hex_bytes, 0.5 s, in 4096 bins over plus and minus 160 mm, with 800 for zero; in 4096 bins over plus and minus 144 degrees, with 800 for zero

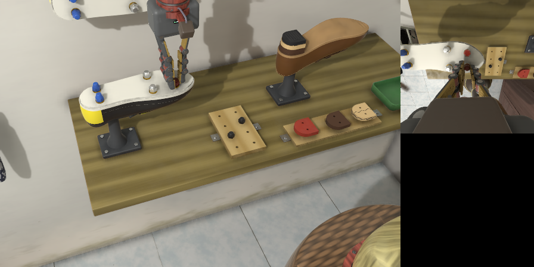R -48 593 739, -1 100 0, 92 0 38, 14. Camera 787, 1 72 69, 100 -1 0

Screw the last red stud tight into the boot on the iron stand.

7FC7FF8037FC801903EAD
